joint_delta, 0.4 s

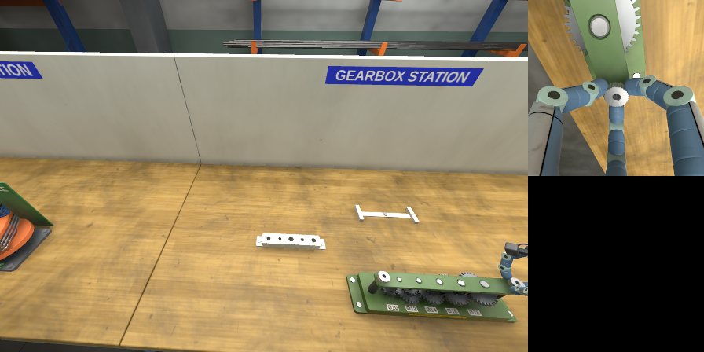R joints 52 21 100 9 54 -15, 292 -381 125, 0 1 -100, 74 -67 -1, 21, tips 0 -18 146, 17 9 146, -16 10 146. Torso joints 250. Base. Camera 58 215 646, 75 4 -66, 6 -100 0

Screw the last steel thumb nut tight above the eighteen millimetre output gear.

R500500498499504989485t500509496i490494495m508495496 B500500500
